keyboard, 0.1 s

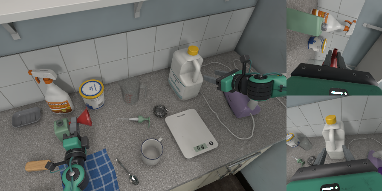R 311 583 585, -47 48 75, 85 0 53, 55. L -241 640 378, -23 0 97, -7 -100 -1, 18. Camera 1717, 2 78 63, 100 -3 0

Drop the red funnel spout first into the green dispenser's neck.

L> a5 r1 s1 i3 q1 l7 x1
